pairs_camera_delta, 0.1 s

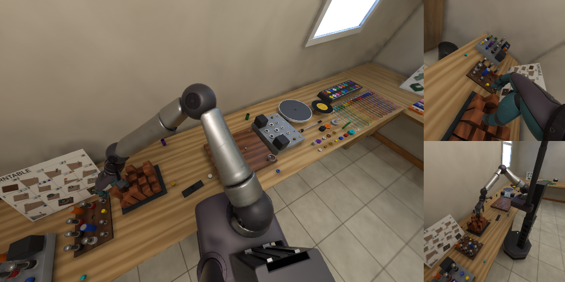R -426 217 634, -1 58 82, -87 40 -29, 68, tips 15 5 124, 24 88 126, 6 88 125, -10 40 66, -21 39 59. Base. Camera 925, 0 -58 -82

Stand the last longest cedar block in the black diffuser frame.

done
